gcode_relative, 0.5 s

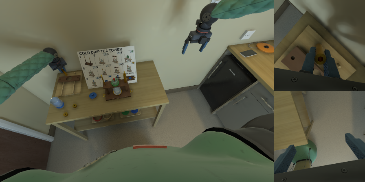R 662 -476 339, 0 0 -100, 0 -100 0, 110. L 937 480 65, 17 11 -98, 50 -87 -1, 19. Base. Camera 134 -15 805, 54 -11 -84, -19 -98 0

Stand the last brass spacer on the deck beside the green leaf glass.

T2 G91 G1 X0.1 Y0.3 Z23.9 A0.0 B0.0 C0.0 S0.0
